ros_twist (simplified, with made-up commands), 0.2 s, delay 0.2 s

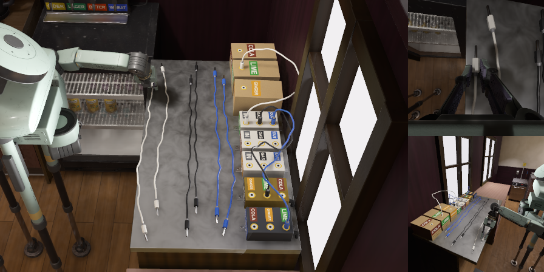R 510 404 24, 13 49 -86, 99 0 15, 17. Base. Camera 693 -1164 1433, 2 67 -74, 100 0 3

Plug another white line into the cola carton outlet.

twist: {linear: {x: 0.000, y: 0.000, z: 0.000}, angular: {x: 0.00, y: 0.00, z: 0.00}}
gripper: {position: 0.000}
cmd_vel: {linear: {x: 0.000, y: 0.000}, angular: {z: 0.00}}
